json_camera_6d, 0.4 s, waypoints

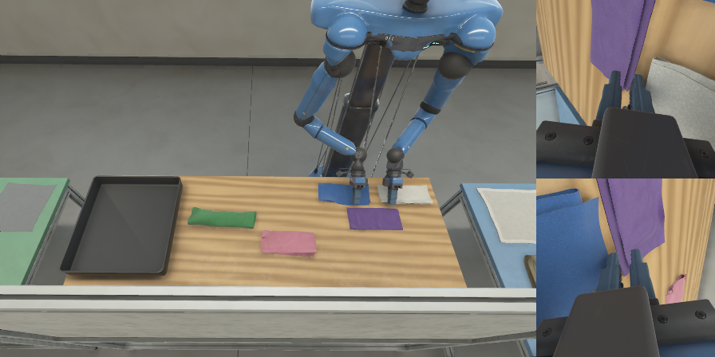R 425 110 1410, -1 99 15, 0 15 -99, 14. L 597 112 1410, -1 99 15, 0 -15 99, 14. Base. Camera 1278, 1 -54 -84
{"right": {"position": [0.425, 0.110, 1.410], "rotation": [1.000, 0.013, -0.001, -0.003, 0.146, -0.989], "gripper": 0.014}, "left": {"position": [0.597, 0.112, 1.410], "rotation": [-1.000, -0.010, -0.003, -0.001, -0.148, 0.989], "gripper": 0.014}, "base": [0.000, 0.000, 0.000]}

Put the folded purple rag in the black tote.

{"right": {"position": [0.425, 0.107, 1.392], "rotation": [1.000, 0.014, -0.002, -0.007, 0.367, -0.930], "gripper": 0.027}, "left": {"position": [0.598, 0.110, 1.392], "rotation": [-1.000, -0.009, -0.003, 0.000, -0.362, 0.932], "gripper": 0.025}, "base": [0.000, 0.000, 0.000]}
